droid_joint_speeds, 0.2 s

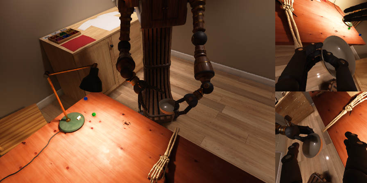R joints 8 10 89 -127 61 -118, 621 -165 173, 55 60 -58, 46 -80 -39, 126, tips 0 -74 145, 23 72 147, 0 73 147, -23 102 130. L joints 37 -6 27 64 -60 10, 655 -27 86, 23 -84 -50, -82 -44 36, 0, tips 0 7 144, 23 -4 145, 0 -7 146, -23 -4 145. Torso joints 885. Camera 1411 -307 955, -75 5 -66, 12 99 -6

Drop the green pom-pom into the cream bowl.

[-0.08, 0.05, 0.20, -0.25, 0.01, 0.38, 0.15, 0.000, 0.041, -0.001, 0.000, -0.038, -0.001, 0.000, -0.034, -0.001, 0.000, 0.000, 0.000, -0.01, 0.00, 0.01, 0.00, 0.00, 0.00, 1.00, 0.000, 0.000, 0.000, 0.000, 0.000, 0.000, 0.000, 0.000, 0.000, 0.000, 0.000, 0.000, 0.000]
